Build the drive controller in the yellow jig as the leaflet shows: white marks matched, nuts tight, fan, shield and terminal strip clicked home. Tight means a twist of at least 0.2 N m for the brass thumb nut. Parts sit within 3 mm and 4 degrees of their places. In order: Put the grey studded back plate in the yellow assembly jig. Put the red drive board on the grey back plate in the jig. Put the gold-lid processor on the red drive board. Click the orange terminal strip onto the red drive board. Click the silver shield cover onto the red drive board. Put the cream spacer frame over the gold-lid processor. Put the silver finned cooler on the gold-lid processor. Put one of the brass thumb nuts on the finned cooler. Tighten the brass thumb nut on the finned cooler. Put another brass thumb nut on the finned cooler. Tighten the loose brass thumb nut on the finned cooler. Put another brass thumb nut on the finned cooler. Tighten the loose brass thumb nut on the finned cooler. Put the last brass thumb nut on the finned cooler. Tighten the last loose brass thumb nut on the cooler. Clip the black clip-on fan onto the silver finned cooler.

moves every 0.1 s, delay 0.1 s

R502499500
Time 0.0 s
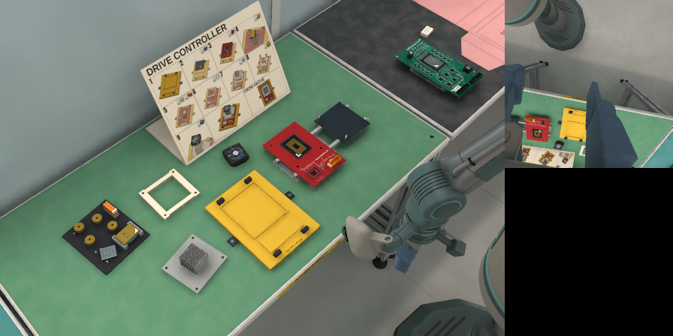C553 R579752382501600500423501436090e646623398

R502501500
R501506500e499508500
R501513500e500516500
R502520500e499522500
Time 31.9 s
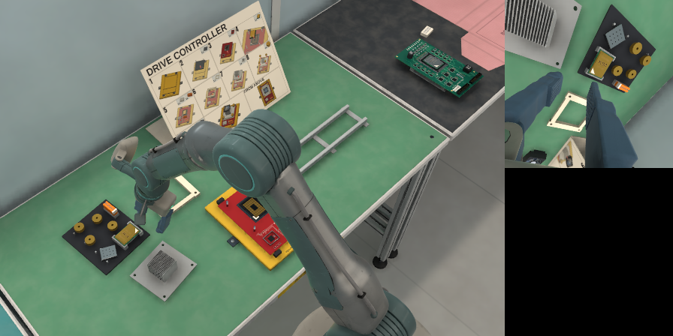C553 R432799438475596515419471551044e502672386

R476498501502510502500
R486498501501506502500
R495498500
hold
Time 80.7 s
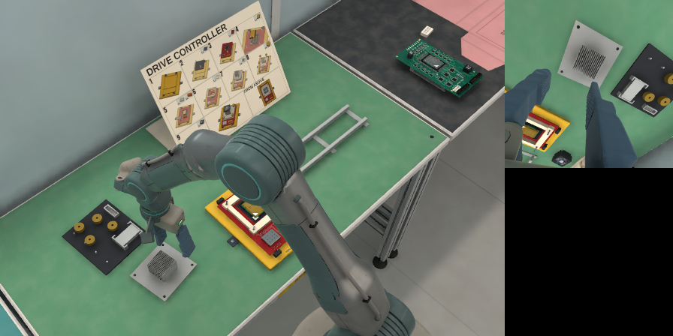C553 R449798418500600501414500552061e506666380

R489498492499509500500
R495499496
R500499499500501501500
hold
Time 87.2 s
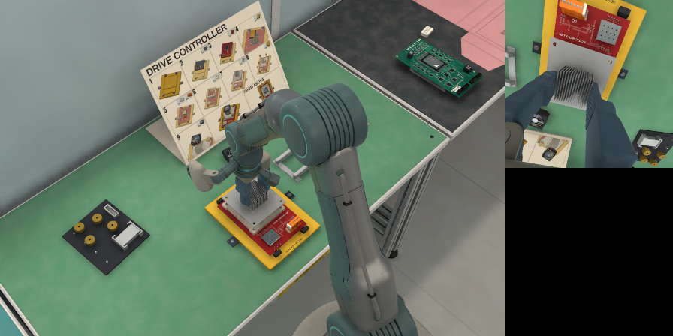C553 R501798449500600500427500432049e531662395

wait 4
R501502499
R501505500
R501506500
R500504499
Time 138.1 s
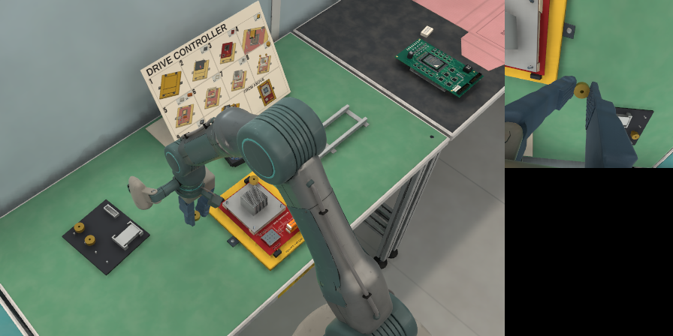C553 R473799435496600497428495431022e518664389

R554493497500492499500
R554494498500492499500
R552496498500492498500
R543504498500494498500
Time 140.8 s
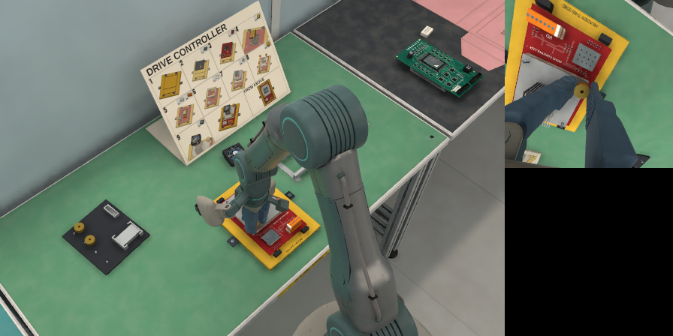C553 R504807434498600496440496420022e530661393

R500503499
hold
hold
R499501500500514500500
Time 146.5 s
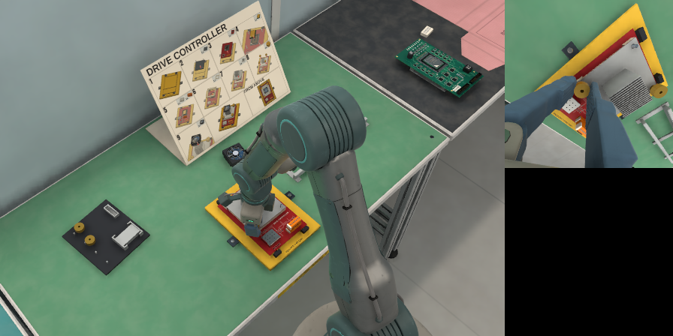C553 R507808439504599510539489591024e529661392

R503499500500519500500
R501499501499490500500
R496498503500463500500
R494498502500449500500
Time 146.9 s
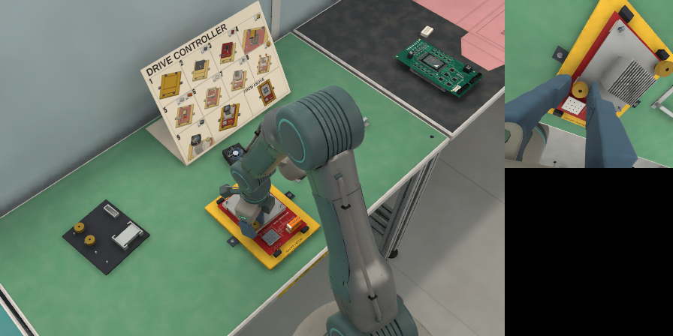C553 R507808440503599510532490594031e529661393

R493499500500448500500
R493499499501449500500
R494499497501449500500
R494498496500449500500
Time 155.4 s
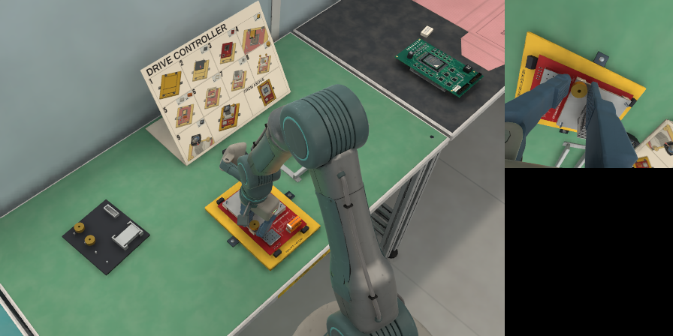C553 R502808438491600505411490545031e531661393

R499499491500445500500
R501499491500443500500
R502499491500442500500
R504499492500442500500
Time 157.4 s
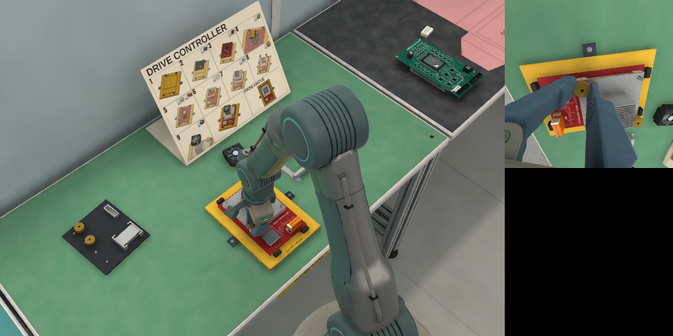C553 R506808439499599510484490598022e530661392

R504499499500553501500
R504499498500554500510
R503499499500538500509
R502499501501516500500
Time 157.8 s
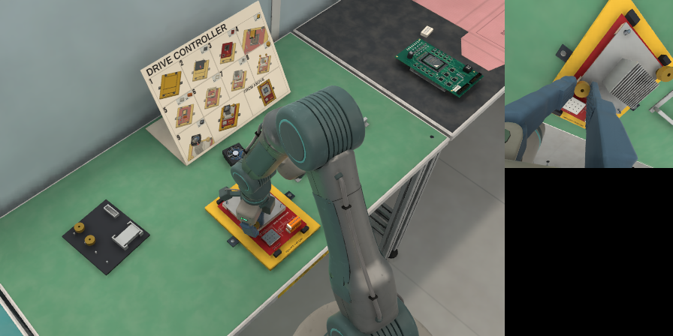C553 R508808439505599509552490585024e529661393

R500499503500487500500
R496499503500461500500
R494498502500449500500
R493498500501447500500
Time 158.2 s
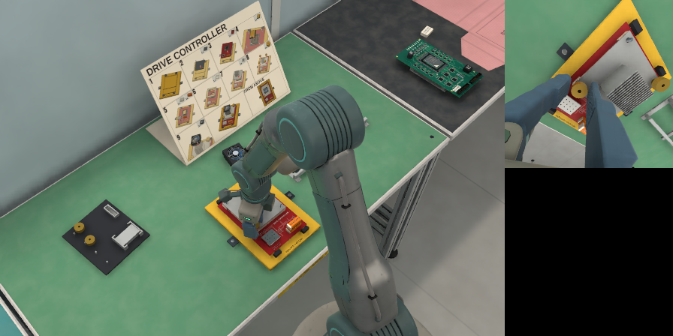C553 R506808440501600510511490599031e530661393

R494498498501448500500
R494499497501449500500
R494499496500449500500
R494499494500449500500
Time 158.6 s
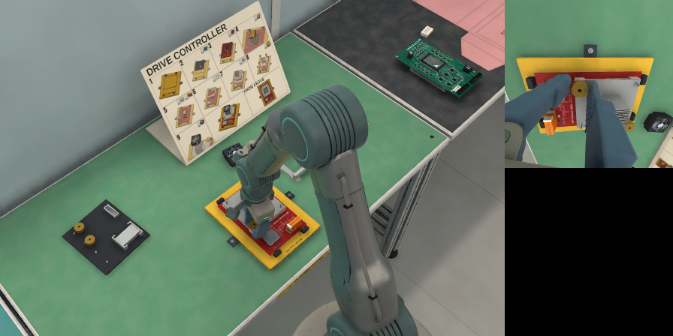C553 R503808439494599508439490578031e531661393

R495499494500449500500
R497499493500448500500
R498499492500446500500
R500499491500444500500
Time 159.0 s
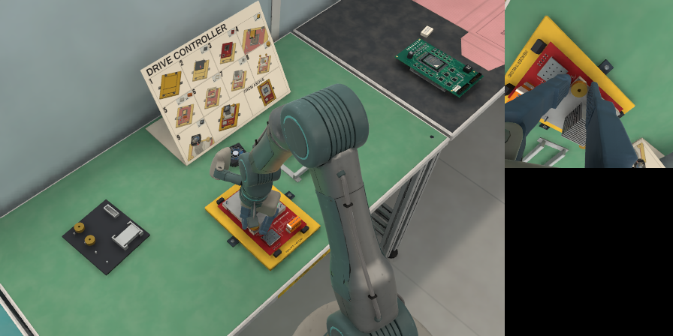C553 R502808437490600501401490512031e531661394

R502499491500442500500
R503499491500441500500
R504499492500442500500
R504499494499457500500
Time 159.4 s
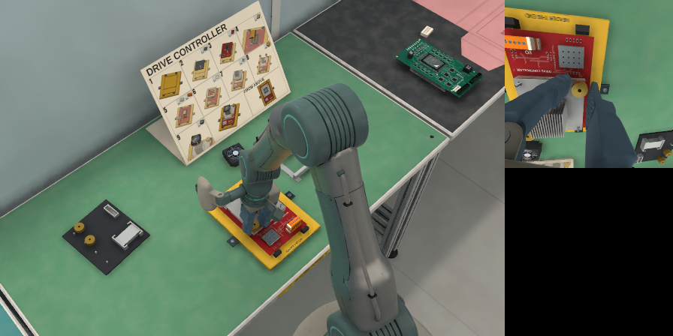C553 R503808433493600494427490432031e531662395

R502499497499480500500
hold
hold
R502499500500501500469
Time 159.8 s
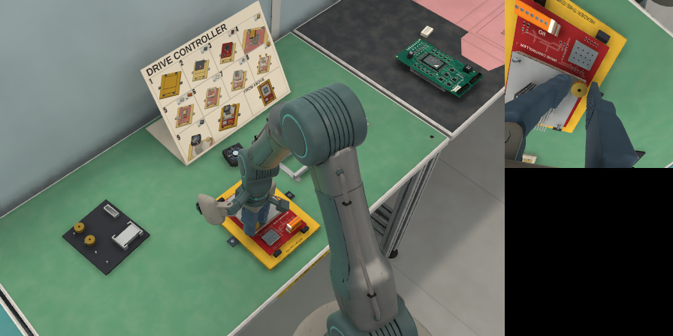C553 R503808433494599492440490420031e531662395

R502499502500505500500
R500499503500525500500
R497499503500546500500
R498499504500556500500
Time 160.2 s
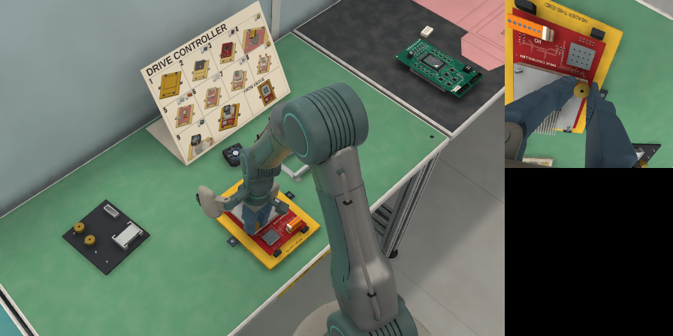C553 R503808434491599494416490446023e531662395

R499499505500558501500
R500499505500558501500
R501499505501556500500
R502499504501554500500
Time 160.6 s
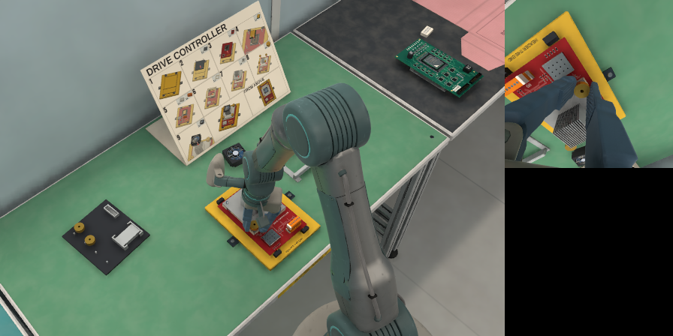C553 R503808437490599503405490528023e532661394

R503499504500552501500
R503499503500550501500
R504499502500549500500
R504499502500549500500
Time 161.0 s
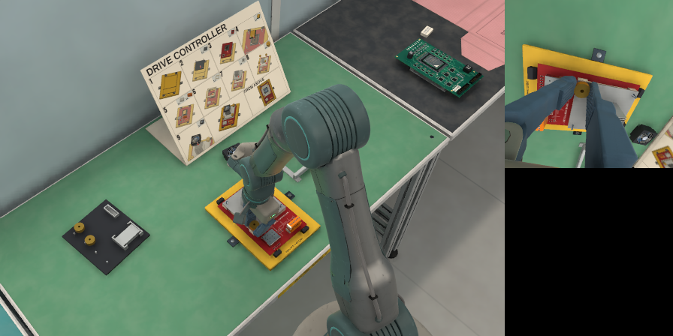C553 R504808439494599509450490586022e531661393

R505499501500550500500
R505499500500551500500
R505499499500553500500
R505499498500553500510
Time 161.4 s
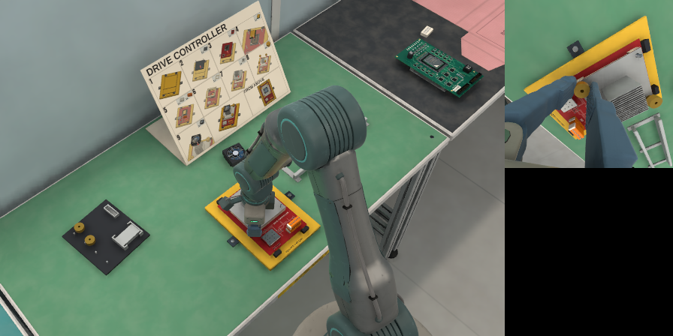C553 R507808439502599510524489596022e529661392

R504499499500537500509
R503499501500514500500
R500498502500484500500
R496498502500459500500
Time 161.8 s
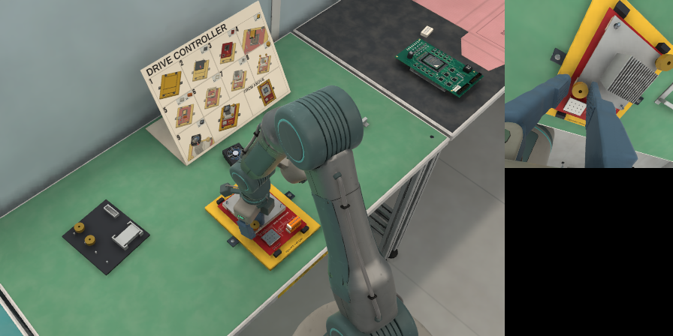C553 R508808440505599510545489588032e529661393

R494499501500448500500
R493499500500447500500
R493498499500448500500
R493498497501449500500
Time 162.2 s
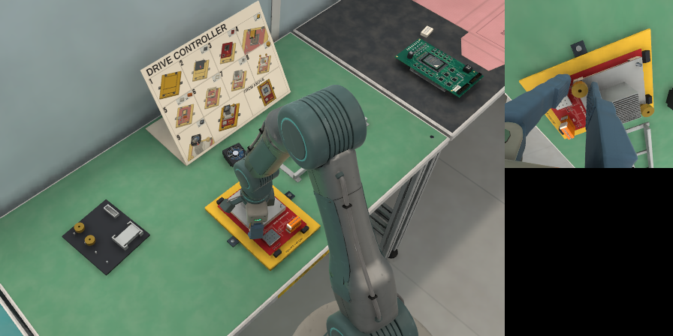C553 R505808440497600509470490595032e530661393

R494499496501449500500
R495499494501449500500
R496499494500449500500
R497499492500448500500
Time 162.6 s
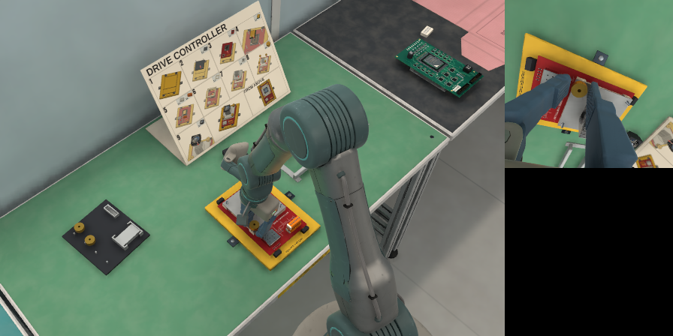C553 R502808438491599505413490548032e531661394

R498499492500446500500
R500499491500444500500
R501499491500442500500
R503499491500441500500
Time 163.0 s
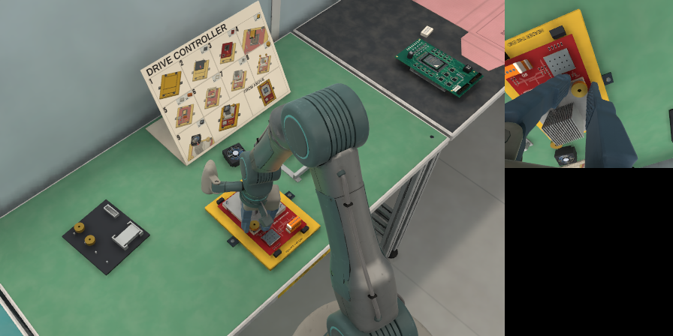C553 R502808435490600497406490468032e531661394

R505499492499442500469
R505499496499459500500
R504499500
R501499502500514500500
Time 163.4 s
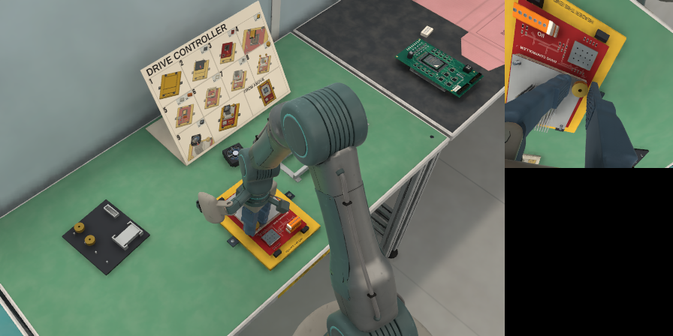C553 R504808434493599492440489421024e531662396

R498499503500541500500
R497499504500555500500
R498499505500558500500
R500499505500558500500
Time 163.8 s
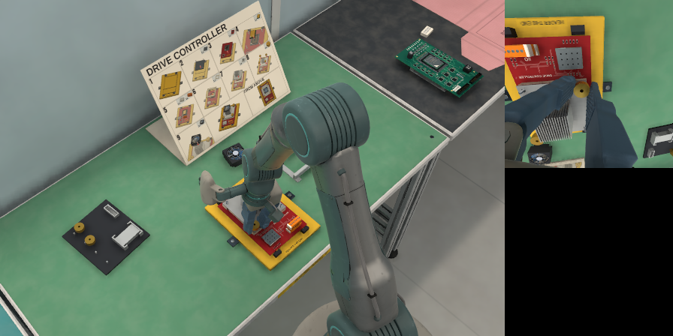C553 R503808436490599498402489481024e532662395

R501499505500557500500
R502499504500554500500
R503499504500552500500
R503499503500551500500
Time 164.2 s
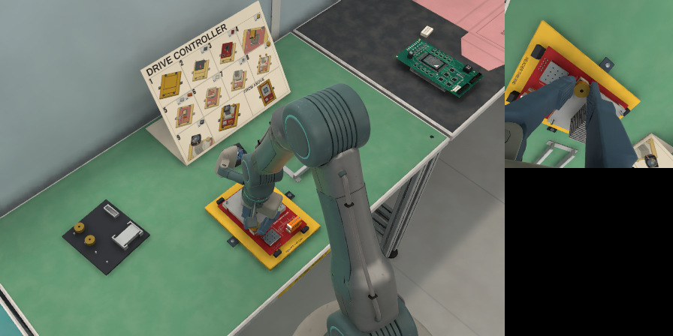C553 R503808438492599506419490558024e531661394

R504499502500550500500
R504499501500549500500
R505499500500549500500
R505499500500550500500
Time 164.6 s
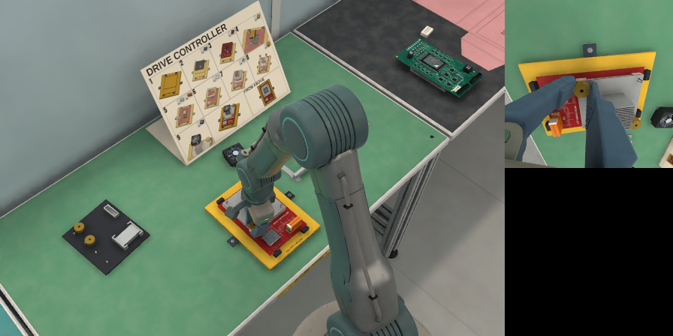C553 R505808439498599510480490597024e530661393

R505499499500552500500
R505499498500554500500
R504499497500543500500
R501499498500521500500
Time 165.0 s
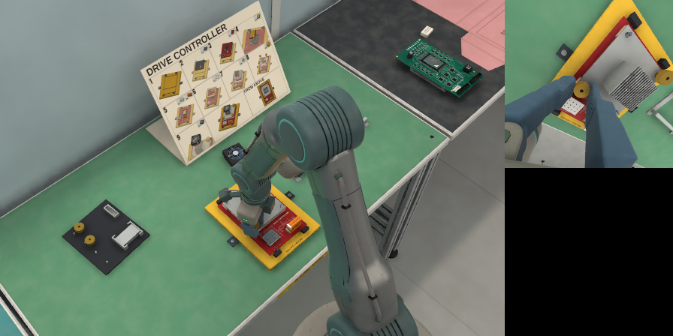C553 R508808439505599509550489586024e529661393

hold
hold
R500499501500500500510
R500499502500496500507
R498498503500476500500
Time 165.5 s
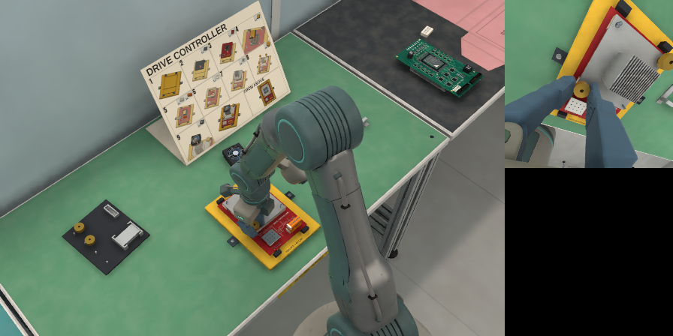C553 R508808439506599509554490583024e529661393

R496499503500456500500
R494498501501448500500
R493498500501448500500
R493498498500449500500
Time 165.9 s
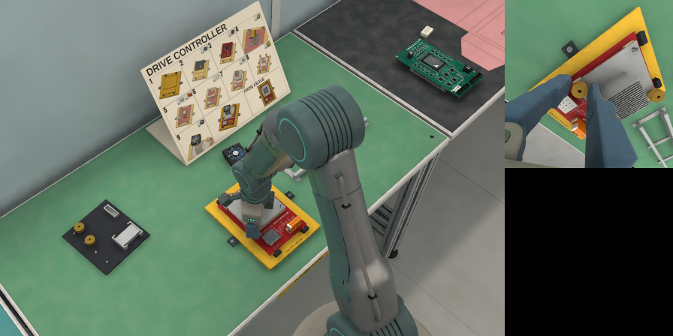C553 R506808440500599510495490599031e530661393

R494499497500449500500
R494499496500449500500
R495499494500449500500
R496499493500449501500
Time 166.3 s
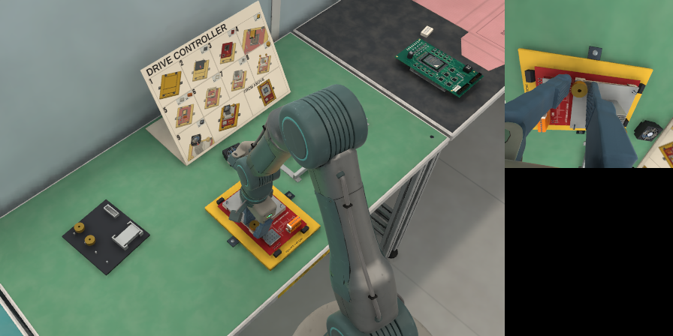C553 R503808439493600507428490568031e531661393

R497499492500447501500
R498499492500445500500
R500499491500443500500
R502499491500442500500
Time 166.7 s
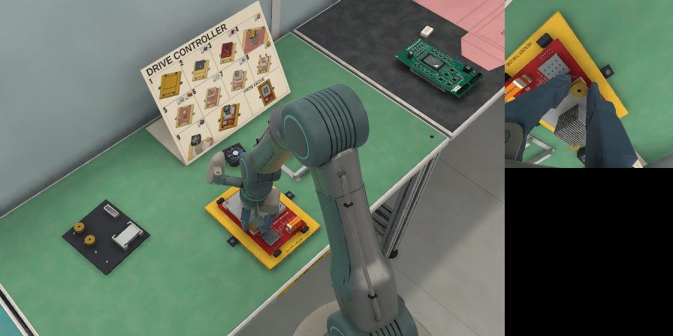C553 R502808436490600500401490495031e531662394

R504499492500442500500
R505499493500444500469
R505499496500463500500
R503499500499489500500
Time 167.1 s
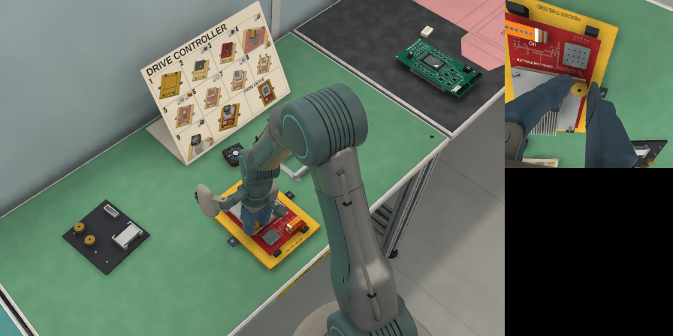C553 R503808433493599493436490424031e531662395

R500499502499520500500
R498499503500545500500
R498499505500557500500
R499499505500559500500
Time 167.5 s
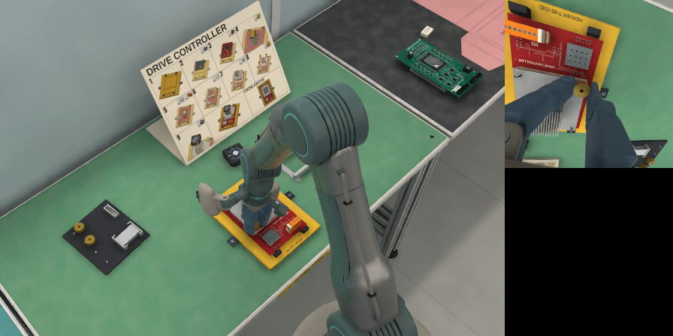C553 R503808435491599495412489453024e531662395

R500499505500558500500
R501499505501556500500
R502499504501554500500
R503499504500552501500
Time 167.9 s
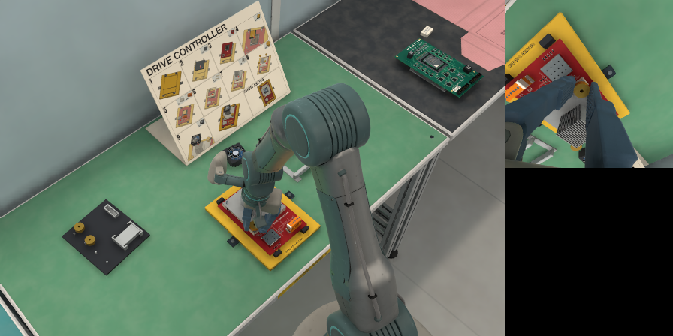C553 R503808437491599504407490536024e531661394

R504499503500550501500
R504499502500549500500
R504499501500549500500
R505499501500550500500
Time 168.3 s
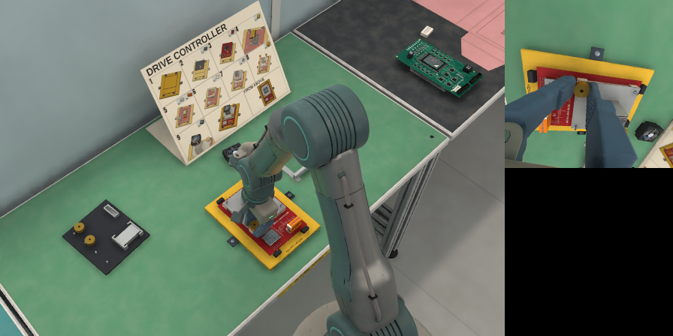C553 R505808439495599509457490590024e530661393

R505499500500551500500
R505499498500552500500
R505499498500554500510
R504499499500539500507
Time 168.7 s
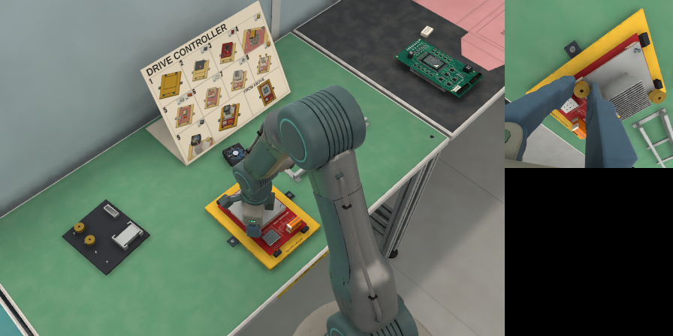C553 R507808439503599510532490594024e529661393

R502499501500516500500
R499499502500487500500
R496499502500461500500
R494498501500449500500
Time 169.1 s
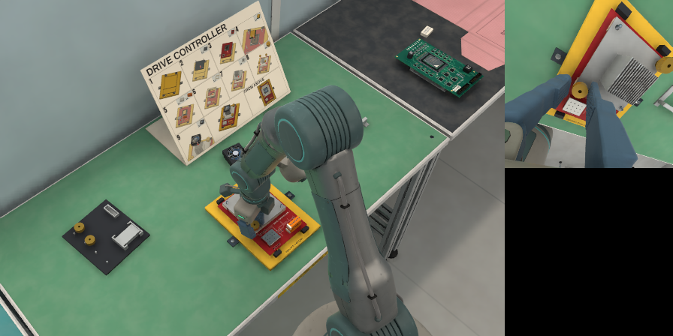C553 R507808440504599509539490591031e529661393

R494498500501447500500
R494499499501448500500
R494499498501449500500
R494499496500449500500
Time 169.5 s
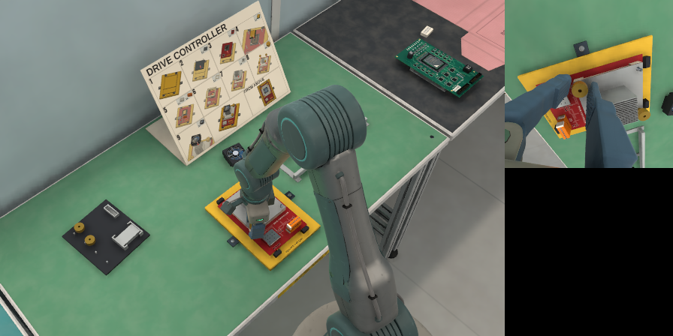C553 R504808440496599510463490592031e530661393

R494498494500449500500
R495498494500449500500
R497499493500448500500
R498499492500446501500
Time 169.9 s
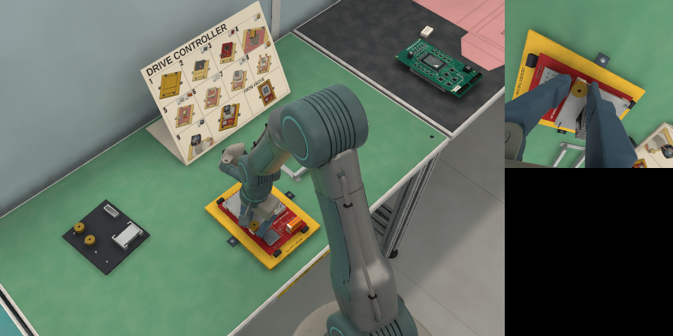C553 R502808438491600504409490541031e531661394

R500499491500444501500
R501499491500442500500
R503499491500441499500
R504499492500442500500
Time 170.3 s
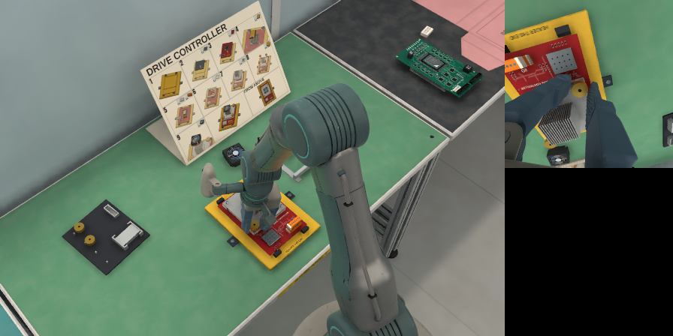C553 R502808435491599496409490459031e531662395

R504499494500457500500
R503499497500480500500
hold
hold
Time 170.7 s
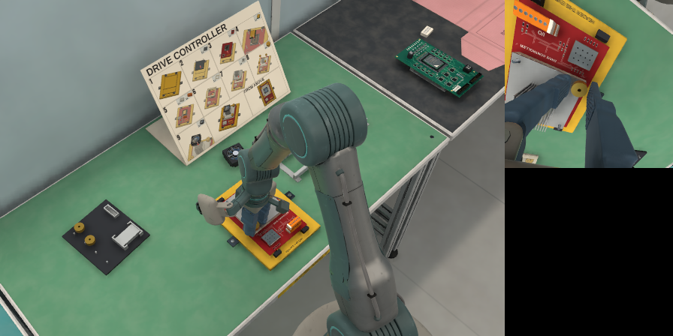C553 R503808433494599492441490420031e531662395

R500499499499501500469
R501499500
R502500502500504500500
R500499502500521500500
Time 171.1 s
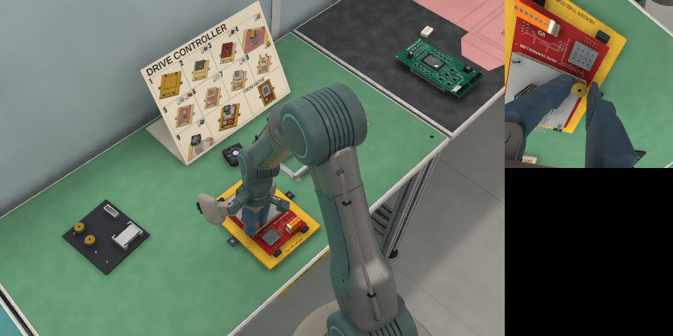C553 R504808434493599491439489421024e531662396

R498499503500540500500
R498499504500550500500
R499499504500551500500
R499499505500551500500
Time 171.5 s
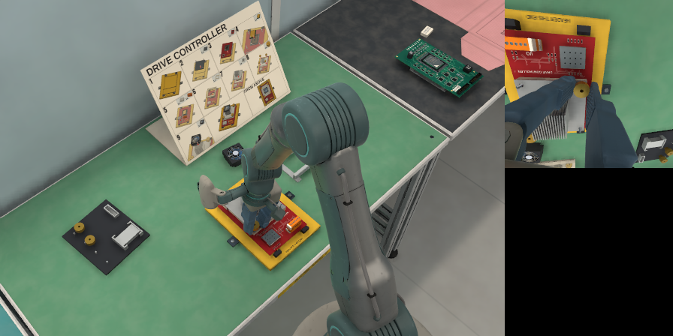C553 R503808435490599496406489468024e532662395

R500499505500551500500
R501499504501551500500
R502499504501551500500
R503499503500551501500
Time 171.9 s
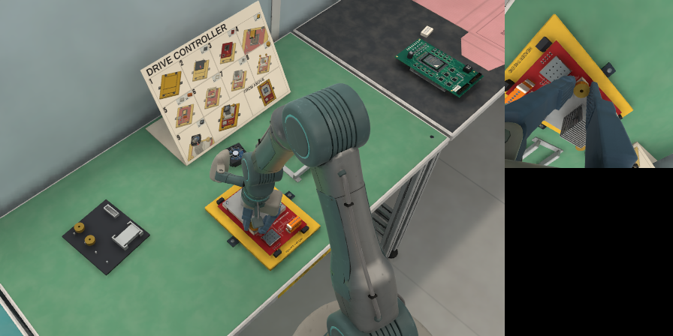C553 R503808438491599504410490542024e531661394

R504499503500550501500
R505499503500549500500
R505499502500548500500
R505499501501544500500
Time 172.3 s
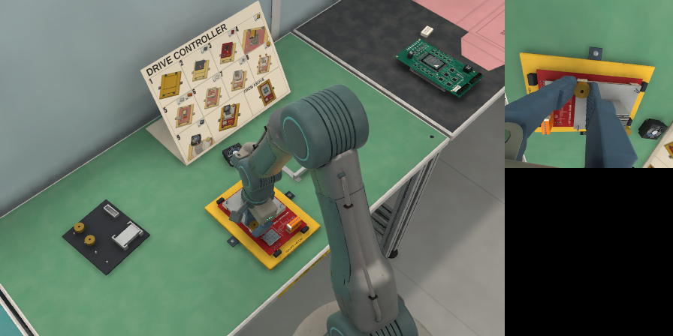C553 R505808439496600509461490592022e530661393

R504499500501538500500
R503499500500524500500
R501499499500511500500
hold
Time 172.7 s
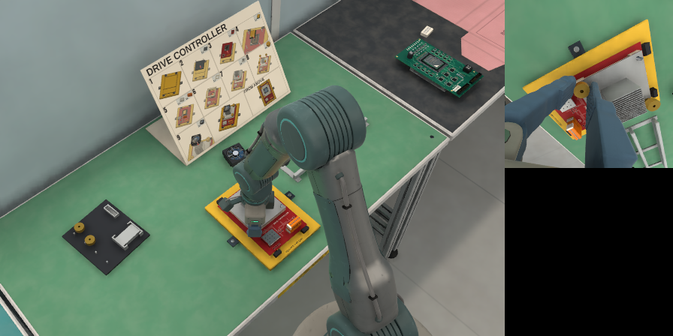C553 R506808439501599510504490599023e529661393

hold
R500499499500501500510
R500499499500501500508
hold
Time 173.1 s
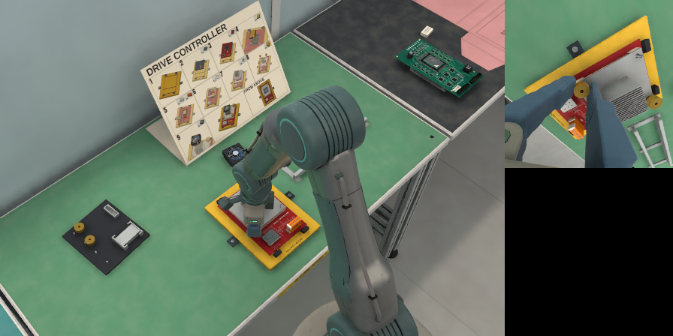C553 R506808439501599510505490599029e529661393

hold
hold
R500499500
R500498501
hold
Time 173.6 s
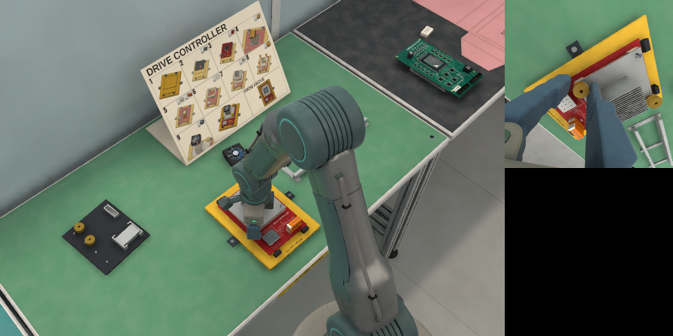C553 R506808440501599510505490599031e529661393

hold
hold
R501490499
R500479499
R499469499500499500500
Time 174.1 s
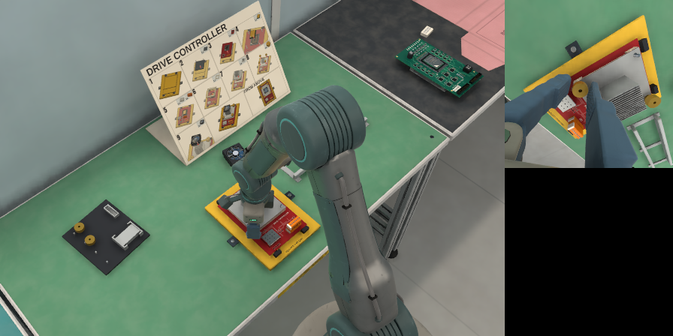C553 R506805440501599510506490599031e531659390

R493467499500497500497
R477477499500492500500
R460490499499486500500
R449499499499483500500
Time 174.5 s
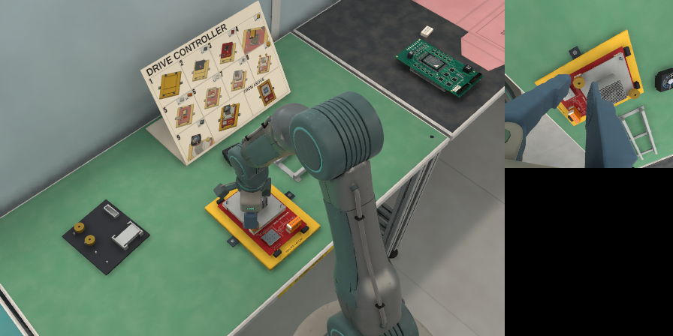C553 R499795440500599510497490599031e531657384

R446501499499482500500
R446502498499481501500
R446503498499481501500
R446503498500481501500
